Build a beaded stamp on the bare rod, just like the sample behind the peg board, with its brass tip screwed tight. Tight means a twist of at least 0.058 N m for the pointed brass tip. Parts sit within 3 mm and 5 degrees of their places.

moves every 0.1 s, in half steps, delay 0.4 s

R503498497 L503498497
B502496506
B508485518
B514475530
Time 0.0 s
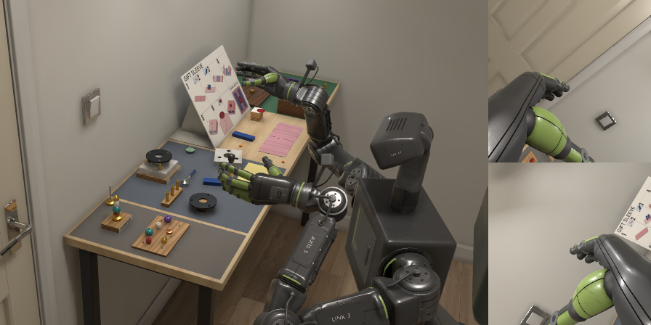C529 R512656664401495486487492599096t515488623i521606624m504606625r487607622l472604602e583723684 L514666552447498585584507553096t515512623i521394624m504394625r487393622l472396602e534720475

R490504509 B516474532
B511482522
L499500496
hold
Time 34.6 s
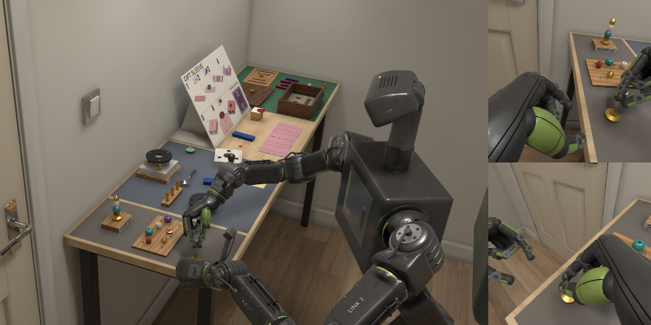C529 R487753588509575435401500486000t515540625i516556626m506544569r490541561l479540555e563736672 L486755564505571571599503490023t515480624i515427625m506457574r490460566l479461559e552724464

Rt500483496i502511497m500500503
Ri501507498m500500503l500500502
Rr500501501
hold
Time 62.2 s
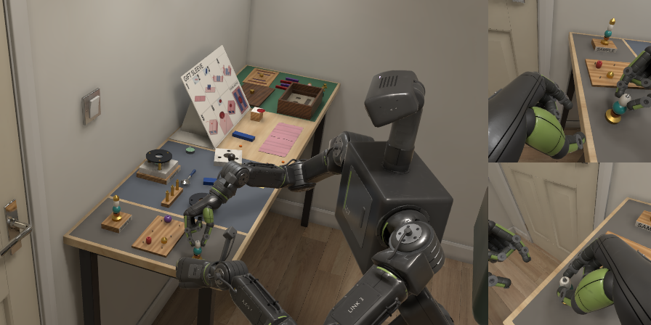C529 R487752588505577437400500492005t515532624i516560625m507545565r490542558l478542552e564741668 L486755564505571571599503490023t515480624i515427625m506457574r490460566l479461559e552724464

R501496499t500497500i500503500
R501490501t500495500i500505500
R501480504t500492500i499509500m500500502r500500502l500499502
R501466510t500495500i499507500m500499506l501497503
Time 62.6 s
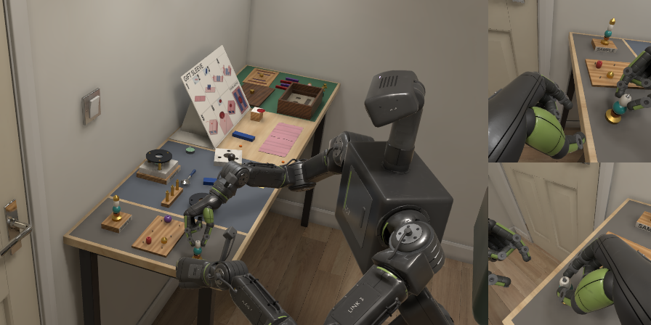C529 R487752589505578437400500491006t515532624i516560626m507545565r490542558l478542552e564741668 L486755564505571571599503490023t515480624i515427625m506457574r490460566l479461559e552724464

R501456513r500499506l500499503
R502462511m499500504
R501474507m499500502r500499505l500500502
R500486503m500500502
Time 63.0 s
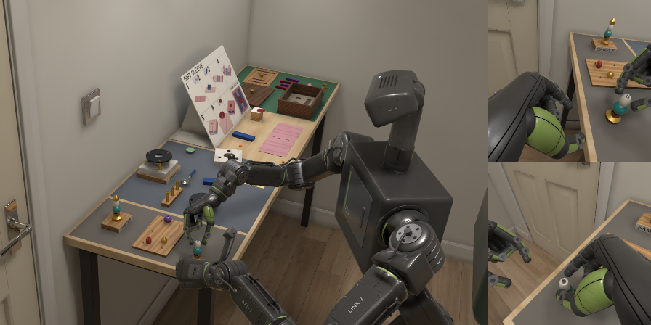C529 R487749589506578437400500491016t515525624i515567626m507545566r490542559l478541553e563739670 L486755564505571571599503490023t515480624i515427625m506457574r490460566l479461559e552724464

Rm500500502l500500502
Rm500500502r500500501l500500502
Rm500500502
hold
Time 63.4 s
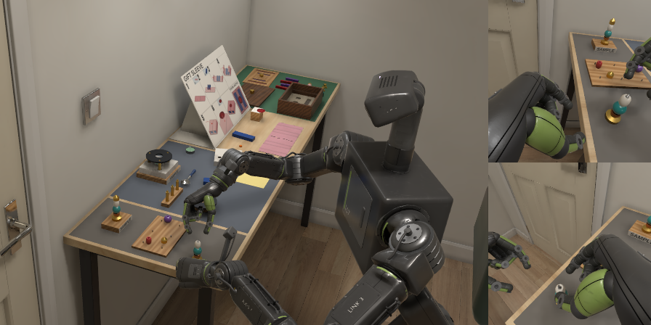C529 R486743592506578437400500491018t515524624i515570626m506544571r490540565l478540556e562737671 L486755564505571571599503490023t515480624i515427625m506457574r490460566l479461559e552724464

Rt500496501i500505501m500500505l501500501
Rt500485502i502515502m499505523
Rt500473501i504527501m497528544
Rt500471498i505529497m497548544
Rt500478496i506520496m498553526
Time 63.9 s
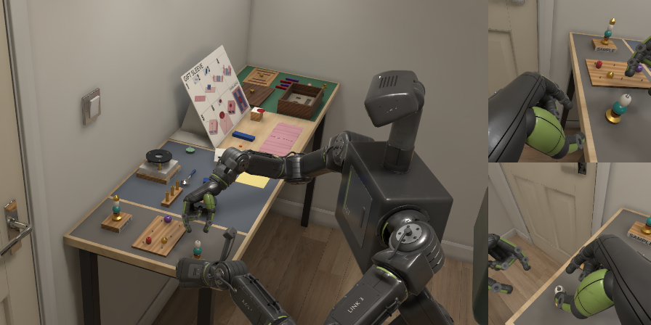C529 R486743592506578437400500491019t515523624i515571626m506543575r490540566l478540558e562737671 L486755564505571571599503490023t515480624i515427625m506457574r490460566l479461559e552724464

Ri505509497m503537507
Rm503519500
hold
hold
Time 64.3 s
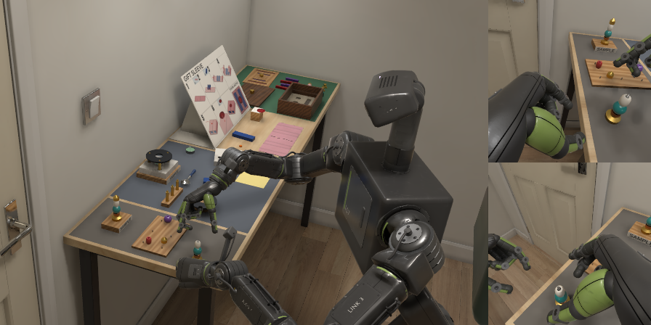C529 R486743592506578437400500491086t515493624i520600626m503587625r490540566l479540559e562737671 L486755564505571571599503490023t515480624i515427625m506457574r490460566l479461559e552724464

hold
hold
hold
hold
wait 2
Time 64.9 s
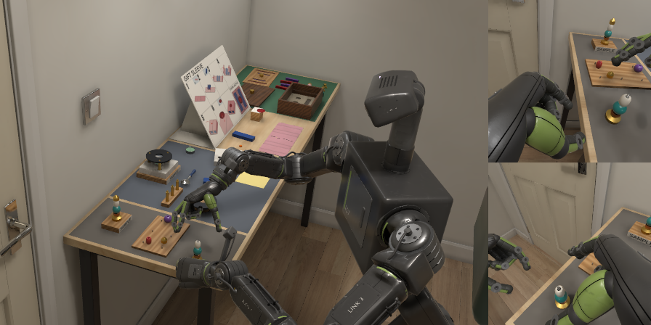C529 R486743592506578437400500491096t515488623i523602626m506606625r490540566l479540559e562737671 L486755564505571571599503490023t515480624i515427625m506457574r490460566l479461559e552724464

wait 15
R500498500503502500500t500508502i501498500m500495500
R497498503504506499500t500519502i501491500m500487500
R494498505509508498500
R490500507513512496500t500512500i500495498m500488500
R484502509516516497500t500511500i500493499m500488500
R483502510519516497500t500513500i500490500m500488500
R482502513520518495500t500513500i500488500m500488500
R481502512522518494500t500510500i500489500m500488500
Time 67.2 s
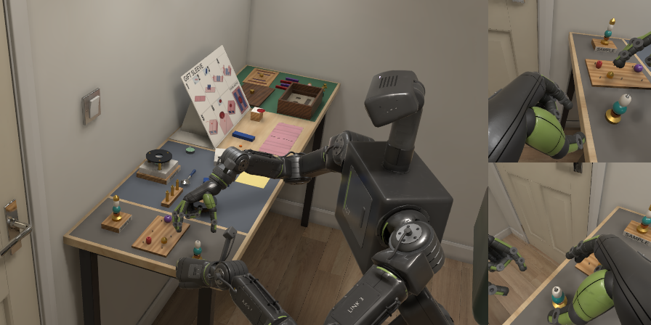C529 R485743593504581441400502496073t515505625i524592626m506594625r490540566l479540559e559736670 L486755564505571571599503490023t515480624i515427625m506457574r490460566l479461559e552724464

R481502512523518495500t500509500i500488500m500488500
R480502513523520495500t500502500i500488500m500493500
R480504513520520495500t500503500i500494500m500495500
R481504512520520495500t501500500i500499500m500499500
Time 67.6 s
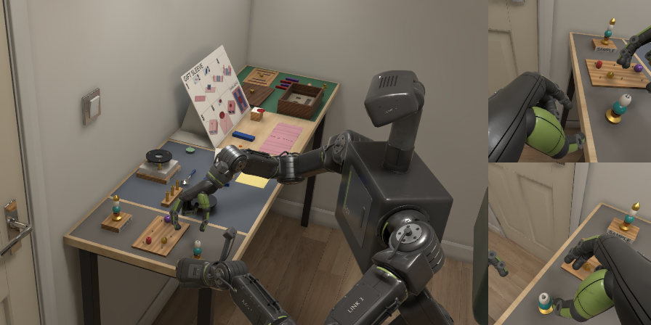C529 R480744596500588452401505510046t515519625i524581626m506579625r490540566l479540559e553735667 L486755564505571571599503490023t515480624i515427625m506457574r490460566l479461559e552724464

R481504512521518497500t501509498i499497499m500496499r500500499
R480502513523518495500t500501500i500499500m501500500r499500500 L503498500
R480502513522520494500t500507498i500495499m500496499r500500499 L502502509
R480504510520520495500t500498500i500501500m500501500r500500501 L503506521
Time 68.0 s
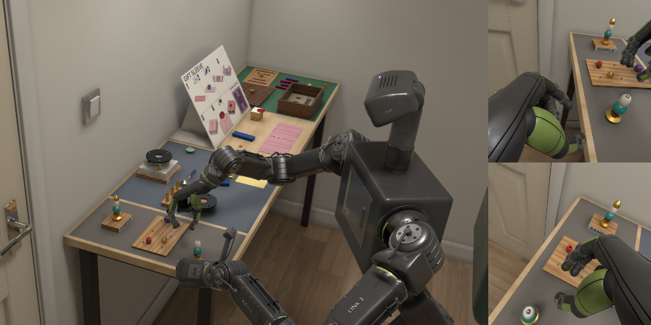C529 R476745600497594466403506523031t515524625i524569626m506570625r490540566l479540559e547734663 L486755564505571571599503490023t515480624i515427625m506457574r490460566l479461559e552724464

R480506510520518495500t500498500i500500501m500500501 L501510537
R481506512520516495500i500501501m500501501 L501514548
R484508509519514497500t500498501 L503516554
R487510506514512498500 L503516551
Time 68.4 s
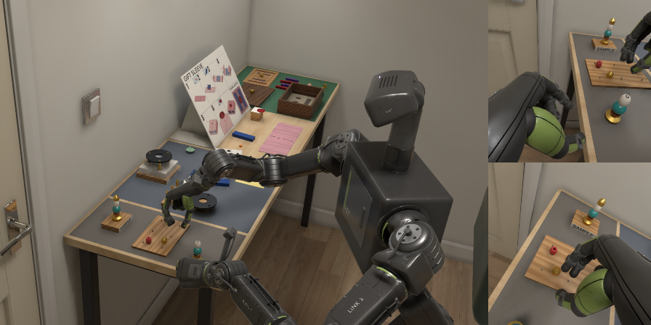C529 R470747604497599483409504540022t515529623i524566625m506566625r490540566l479540559e538732655 L486756565505571571599503490023t515480624i515427625m506457574r490460566l479461559e552726466

R490512501509508498500 L504512540
R496516496 L503508527
R500510494 L501502513
hold
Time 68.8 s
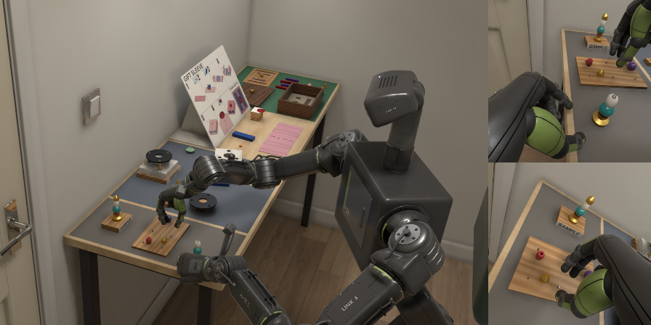C529 R466749606499600497414501551026t515526624i524567626m506567625r490540566l479540559e533730650 L486759576505571571599503490023t515480624i515427625m506457574r490460566l479461559e549731475

R501498499
hold
hold
hold
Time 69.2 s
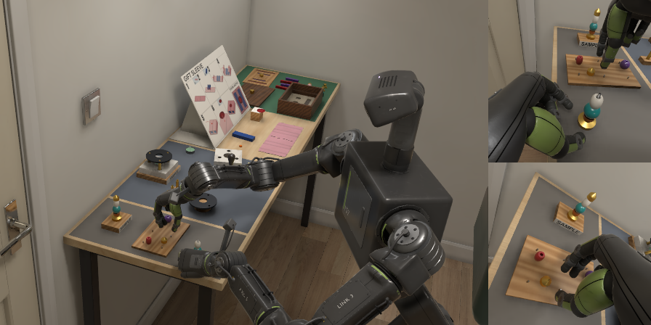C529 R464752606500600500415500553026t515526624i524567626m506567625r490540566l479540559e533731649 L485761581505571571599503490023t515480624i515427625m506457574r490460566l479461559e549732479

R500504494 L503500506
R496512490 L504502513
R494522487 L505504520
R492528485 L505506523
R496528487 L505508520
R500524494 L504508513e495500513
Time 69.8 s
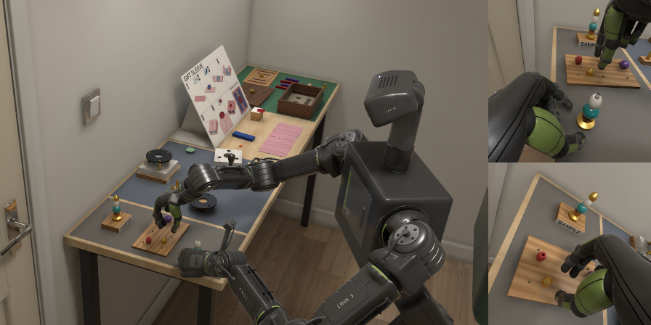C529 R464753605500600500415500553026t515526624i524567626m506567625r490540566l479540559e533731648 L486762583505571571599504490023t515480624i515427625m506457574r490460566l479461559e548733480

R502520496 L504508507
R501516499 L501506501
R501508499 L501506499
hold
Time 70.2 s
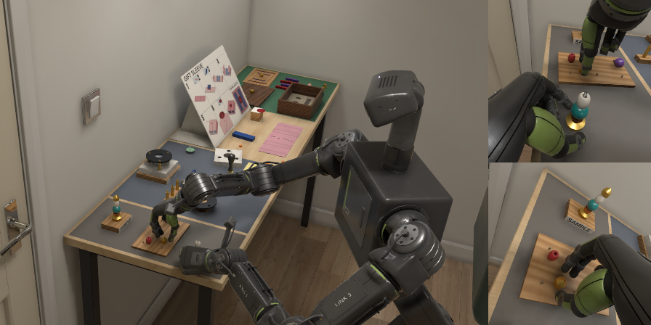C529 R462759603500600500415501553026t515526624i524567626m506567625r490540566l479540559e533733646 L486764587505571571599503490023t515480624i515427625m506457574r490460566l479461559e548735483

Ri500501500 L503504500
Lt497500500
Rt500506500i500495500m500495500 Lt497496500i500504500
R503500500 L503502500t498496500
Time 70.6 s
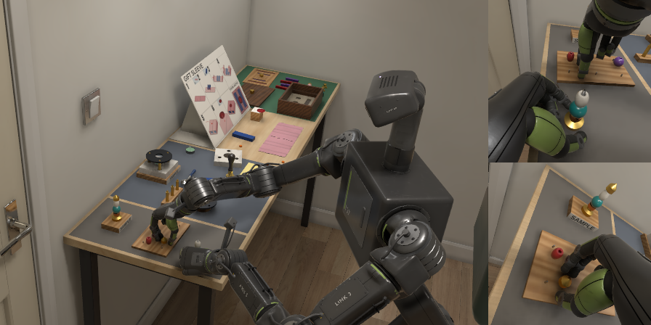C529 R462761603500600500416500553026t515526624i523567626m506567625r490540566l479540559e534734646 L486764587505570571599503490023t517480624i515427625m506457574r490460566l479461559e548734484

R503500500500498500500i500494500m500495500 Li500504500
Rt500505500i500493500m500495500 L500500500t498496500i500504500
Rt500505500i500494500m500495500 Li500504500
R504500499t500505500i500493500m500495500 Lt498496500i500499500
R504498496t500502499i500496499m500499499 Lt498496500
R503488497t500507498i499495498m500497498r500500499 Lt498495500
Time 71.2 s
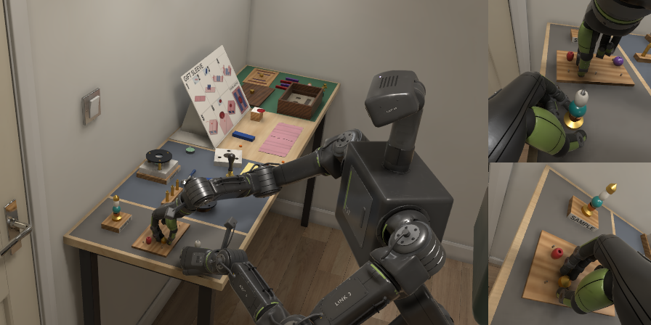C529 R462761603499600500415500553016t515531625i524562626m506562625r490540566l479540559e534734646 L486764587505570571599503490019t517478624i515430625m506457574r490460566l479461559e548734484

R503472497501498499500t501512496i499494497m500496497r500500497l500500497e490486504 Lt498499500i500502500
R509456495500488500500t502514496m500495498e489480512 Lt498495499i500507499m500500499r500500499l500500499
R515450492500478500500t502513496r500500497 Lt498490497i501511498m500500497r500500497l500500497
R520460490500470500500i498494498r500500497l501500498 Lt498488497i501512497l501500497
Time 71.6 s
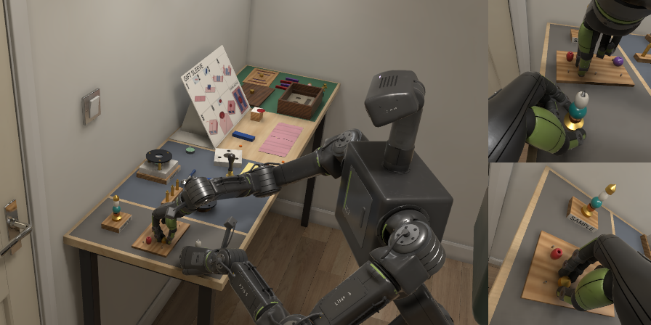C529 R462761603499600500415500553011t515532625i524559627m506559626r490540566l479540559e534734646 L486764587505570571599503490017t517475625i516431625m506457574r490460566l479461559e548734484

R523474487500466500500i498493498r500500497l501501498 Lm500500497r500500497
R525482486500464500500t502511497r500500497l500501498 Lm500500497r500500497l501499498
R525482486499462499500 Lt499489497m500500497l501499498
R525482486499462499500r500500497l500500498 Lm500500497r500500497l500500498
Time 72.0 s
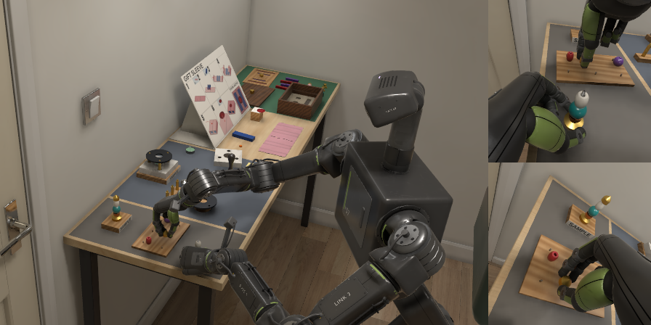C529 R464754602500600500411500545009t515534624i525558626m506559625r490540563l479540556e533731648 L486764587505570571599503490014t518473624i516433625m506457573r490460565l478461558e548734484

R525482486499464501500 Lm500500497r500500497l500500498
R525484486499464501500
R525484486500462500500t501511496r500501498l500501498 Lm500500497r500499498l500499498
R523482487500462500500
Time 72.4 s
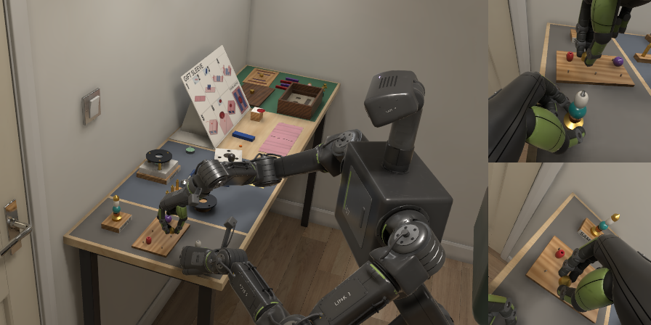C529 R469750600500600500402500519009t515534624i524559626m506559625r490540560l479541554e535730654 L486764587505570571599503490013t517473624i515434625m506457569r490460561l479460555e548735484

R525482486499462499500
R525482486499464499500r499502499 Lm500499498r499499499l500499499
R525482486500464500500
R523482487500464500500
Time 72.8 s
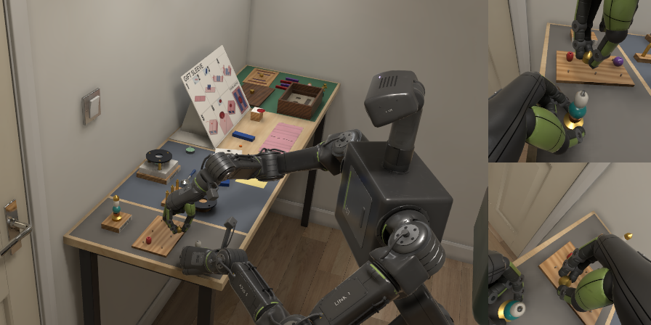C529 R474746597500600500401500487009t515534624i524559626m506559625r491540557l479541552e538727661 L486764587505571571599503490013t517473624i515433625m506457565r491460558l479460552e548735484

R523484487500464500500 Lm500499500r500499499
R523484487499466501500
R522486488497470500500
R515500492499480499500
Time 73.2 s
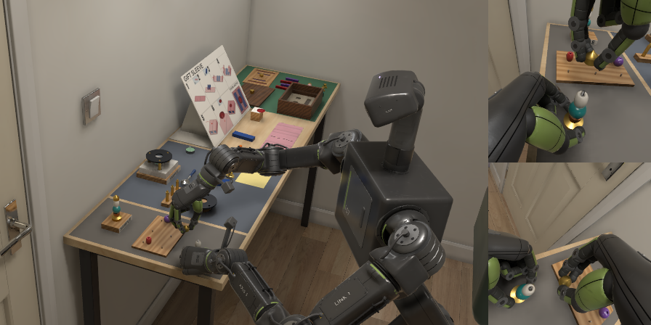C529 R480743594500600500409500460009t515534624i524558626m506559625r490542556l478542551e540725664 L486764587505571571599503490013t517473624i515433625m506456563r490459557l478458551e548735484

R507514496500490500500
R504514496500496500500
hold
hold
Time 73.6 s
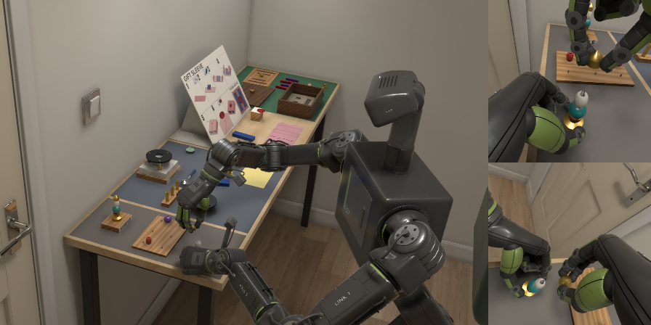C529 R484740592500600500421500439009t515534624i524558626m506559625r490542556l478542551e541724666 L486764587505571571599503490013t517473624i515433625m506455563r490458556l478458551e548735484

hold
R507500493499500501500
R515502487497500503500e504500504
R518504484498500504500
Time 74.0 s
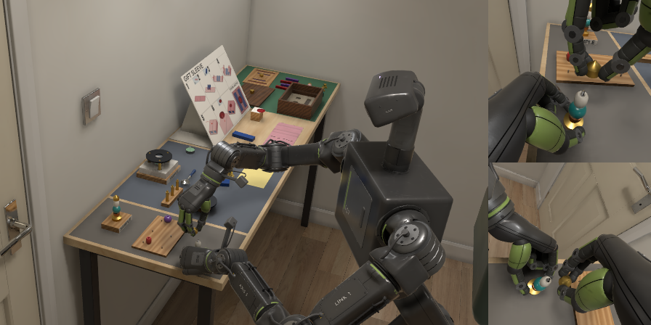C529 R484743591500600500423500436009t515534624i524558626m506559625r490542556l478542551e541724666 L486764587505571571599503490013t517473624i515433625m506455563r490458556l478458551e548735484

R516508485498500504500
R511510488
R503508494499500501500
R501508499
R503508500
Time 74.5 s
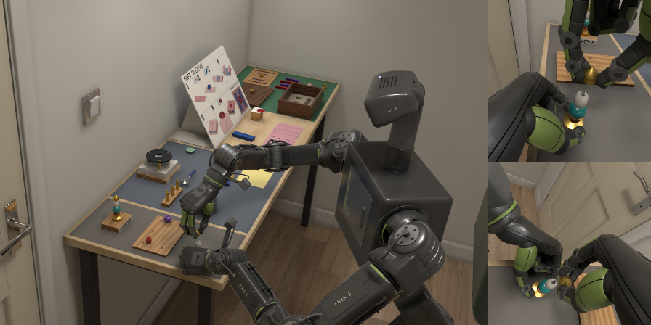C529 R487744589498600498423497437009t515534624i524558626m506559625r490542556l478542551e543725667 L486764587505571571599503490013t517473624i515433625m506455563r490458556l478458551e548735484

hold
hold
R501498499503512497500
R500498497506526495500
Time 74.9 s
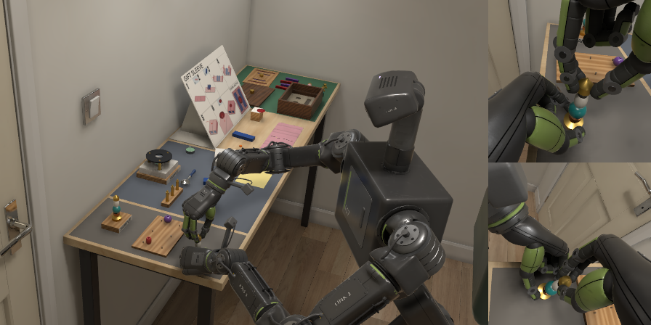C529 R487746588497600497423496437009t515534624i524558626m506559625r490542556l478542551e544726667 L486764587505571571599503490013t517473624i515433625m506455563r490458556l478458551e548735484

R502498496506546495500
R502500496503564497500
R503500497501582499500
R503500497501588499500
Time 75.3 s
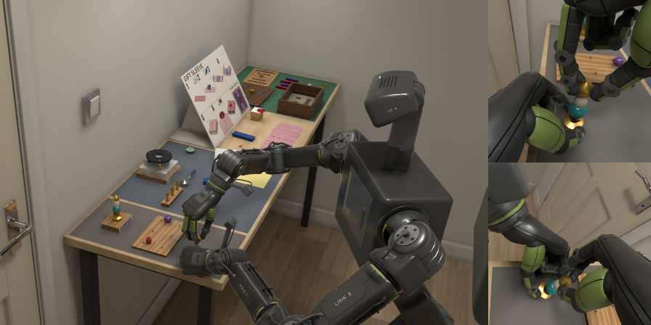C529 R487747588498600498419498442009t515534624i524558626m506559625r490542556l478542551e542727665 L486764587505571571599504490013t517473624i515433625m506455563r490458556l478458551e548735484

R502500496503574500500
R502500496503558500500e476506449
R502500496501550499500t503511497r500501500e460458482
R502500496500548500500e437398508
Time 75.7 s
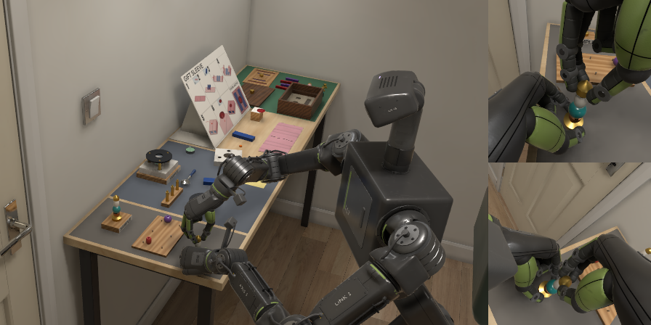C529 R487747588500600499401500490009t515534624i524558626m506559625r490542556l478542551e537732654 L486764587505571571599504490013t517473624i515433625m506455563r490458556l478458551e548735484

R501500499500554500500e432368508
R501500499500560497500e438368486
R501500499500562497500e452388468
R503500497499572499500e460398450
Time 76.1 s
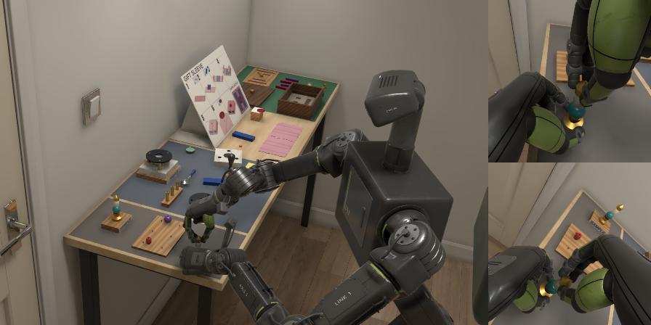C529 R487747587500600500404500529009t515534624i524558626m506559625r490543556l478542551e532729648 L486764587505571571599504490013t517473624i515433625m506455563r490458556l478458551e548734484

R502500496499586499500e466412436
R500500497500586497500e476434441
R500500497500572497500e484458452
R503500497499544499500
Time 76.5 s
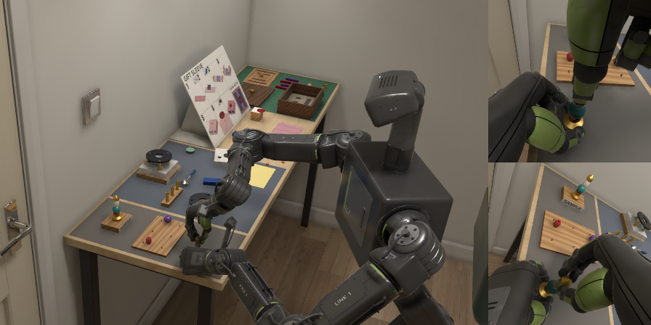C529 R487747588499600500426499567009t515534624i524558626m506558625r490543556l478542551e519702646 L486764587505571571599503490013t517473624i515433625m506455563r490458556l478458551e548734484

hold
R503500497500502500500
R503500497500500500500
hold
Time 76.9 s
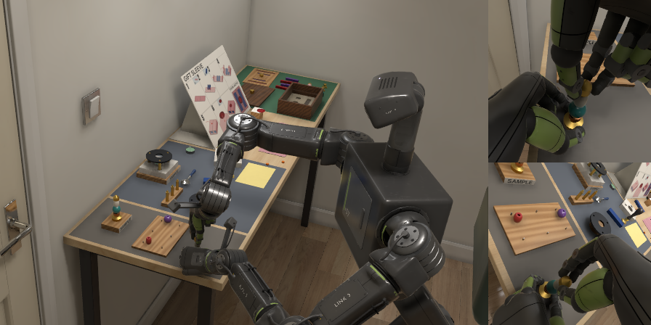C529 R487746588500600501480499598009t515534624i524558626m506558625r490543556l478542551e513687633 L486764587505571571599503490013t517472624i515433625m506455563r490458556l478458551e548734484

Rt502510497i499494498
R501500499500498500500t501504499i499498499m500498499e499490499 Le500500500
R501500499500496500500t500499500i500501500m500501500e500486500
R501500499500482500500t500497500i500503500m500503500e501486504
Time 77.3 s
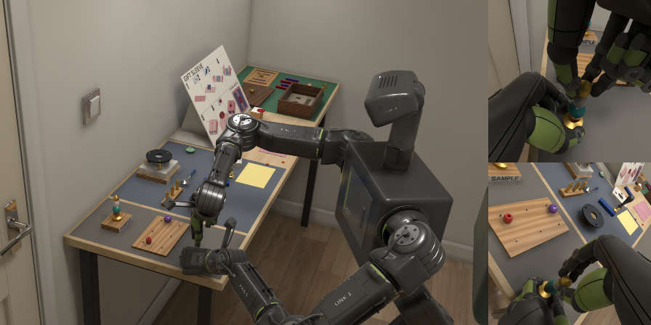C529 R487747587500600500484500599009t516534624i524558626m506558625r490543556l478542551e513687633 L486764587505571571599504490013t517472624i515433625m506455563r490458556l478458551e548734484

R501500499499466499500t500495500i500505500m500505500
R503498500497438500500t500493500i500509500m500507500r500498503l500500502
R503496500499410501500t500496500i500507500m500507500r500497504l500499503e516476550
R506496500499398501500t500499500i500503500m500504500r500498507l501498506
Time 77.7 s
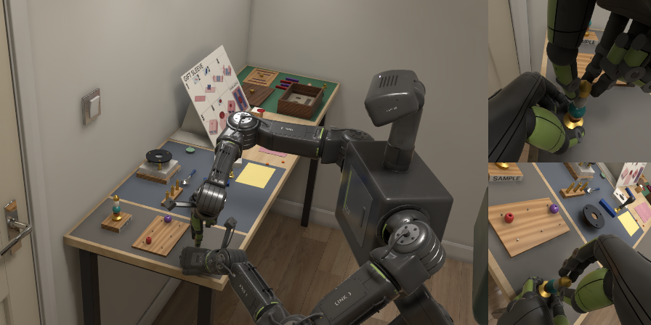C529 R487747587500600500481499598012t515532624i524559626m506559625r490543556l478542551e513686633 L486764587505571571599504490013t517472624i515433625m506455563r490458556l478458551e548734484

R506496500499394501500m500501500
R503496500499394501500m500499500r500500504l500500503e541484587 L503500500
R503496500499396501500r500500502l500500502
R503496500499394501500r500500502l500500502
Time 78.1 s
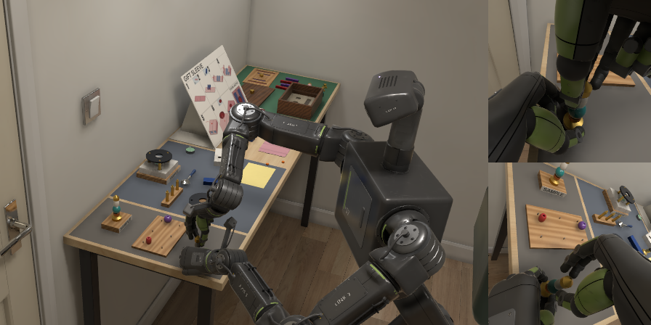C529 R487747587500600500426500567026t515527624i524567626m506567625r490540560l478540554e516681644 L486764587505570571599504490013t517472624i515433625m506455563r490458556l478458551e548735484

R503496503499396501500r500500502e558498579
R500496503497406503500
R499496501497420503500
R500498500499428501500l500499501
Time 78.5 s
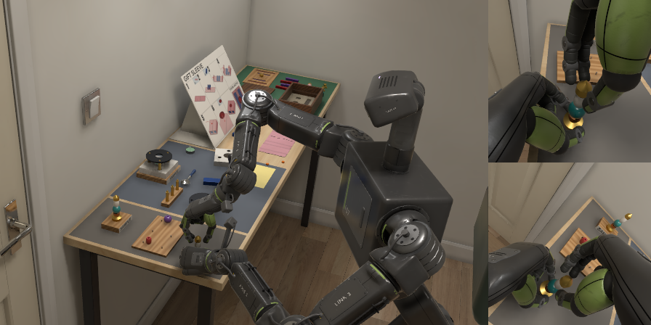C529 R488747587501600500400501493025t515527624i524567626m506567625r490540565l479540558e527679663 L486764587505571571599504490013t517472624i515433625m506455563r490458556l478458551e548734484

R499498501499432501500e512486511
R497496500499438501500
R497496500500440500500
R499498501501440501500
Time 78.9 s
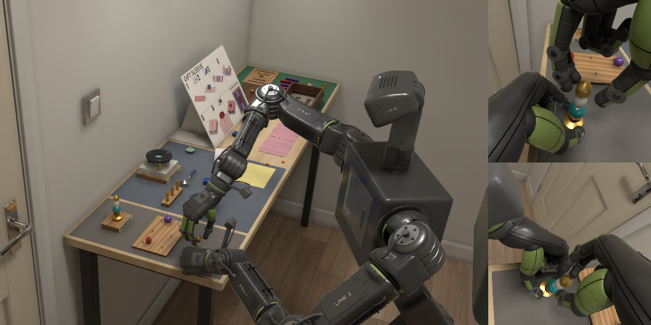C529 R488747588500600500425500434024t515527624i524567626m506567625r490540566l479539559e535678672 L486764587505571571599504490013t517472624i515433625m506455563r490458556l478458551e548735484

R500498500500436503500e486520488
R501500499499432501500
R503498497500424500500
R501498499500410500500 Lt499491498i501511497r500499499
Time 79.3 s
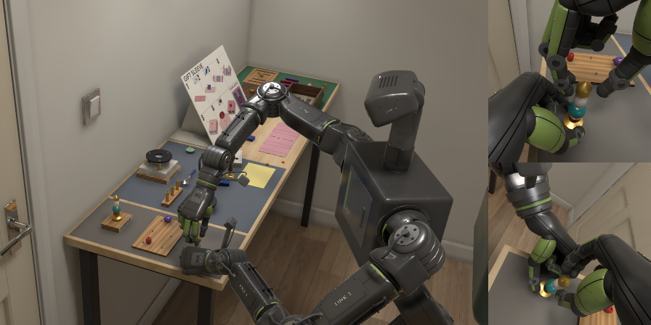C529 R487747588500600500462501408024t515527624i524567626m506567625r490540566l478539560e535678672 L486764587505571571599504490013t517472624i515433625m506455563r490458556l478458551e548734484

R501500499500398500500e448520434
R503500497499394501500
R502498496500394503500
R503500497501394501500e454506407
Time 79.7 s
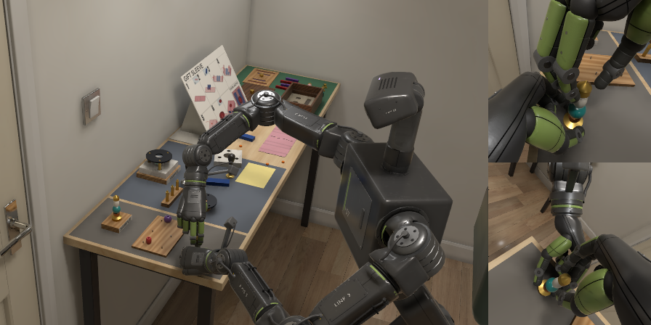C529 R487747588500600500510500401024t515527624i524567626m506567625r490540566l478539560e531683668 L486764587505571571599504490013t517472624i515433625m506455563r490458556l478458551e548735484

R503498497501392501500
R501498499501392501500e469496409
R503500500501394501500
R503498500503394503500e485490433
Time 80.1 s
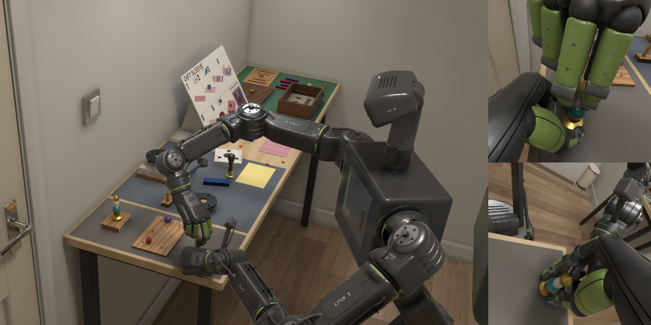C529 R487747588500600499578499437024t515527624i524567626m506567625r490540566l478539560e520687653 L486764587505571571599504490013t517473624i515433625m506455563r490457556l478458551e548735484

R501498499503400503500
R501498499501416501500e496478463
R501498499500438500500e498472474
R500496500501470501500
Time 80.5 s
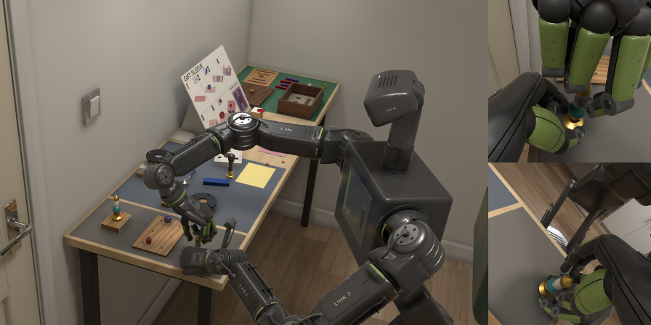C529 R487747588501600499597500523024t515527624i524567626m506567625r490540566l478539560e513686631 L486764587505570571599504490013t517473624i515433625m506455563r490457556l478458551e548734484

R501498499
hold
hold
hold
